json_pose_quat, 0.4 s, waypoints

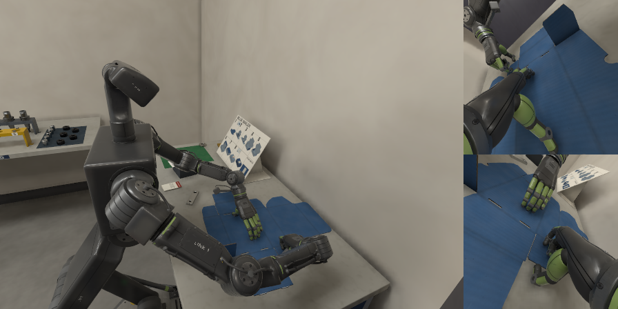R 545 -178 800, -1 12 -99, 1 99 12, 30, tips 16 16 107, 16 78 107, 6 44 74, -10 40 66, -21 39 60. L 436 15 797, 2 -2 -100, -17 99 -2, 96, tips 15 37 105, 21 -130 107, 4 -131 108, -13 -131 105, -30 -124 85. Base. Camera 96 -727 1569, 30 84 -45, 95 -31 5
{"right": {"position": [0.545, -0.178, 0.800], "rotation": [0.003, -0.006, -0.998, -0.059], "gripper": 0.030, "thumb": [0.016, 0.016, 0.107], "index": [0.016, 0.078, 0.107], "middle": [0.006, 0.044, 0.074], "ring": [-0.010, 0.040, 0.066], "little": [-0.021, 0.039, 0.060]}, "left": {"position": [0.436, 0.015, 0.797], "rotation": [0.009, -0.084, 0.996, -0.012], "gripper": 0.096, "thumb": [0.015, 0.037, 0.105], "index": [0.021, -0.130, 0.107], "middle": [0.004, -0.131, 0.108], "ring": [-0.013, -0.131, 0.105], "little": [-0.030, -0.124, 0.085]}, "base": [0.000, 0.000, 0.000]}

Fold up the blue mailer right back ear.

{"right": {"position": [0.545, -0.169, 0.798], "rotation": [0.005, -0.006, -0.998, -0.060], "gripper": 0.029, "thumb": [0.016, 0.017, 0.107], "ring": [-0.010, 0.039, 0.066], "little": [-0.020, 0.039, 0.060]}, "left": {"position": [0.433, 0.020, 0.780], "rotation": [-0.002, -0.086, 0.996, 0.016], "thumb": [0.015, 0.032, 0.109], "index": [0.021, -0.129, 0.108], "middle": [0.003, -0.111, 0.117], "little": [-0.030, -0.124, 0.084]}}
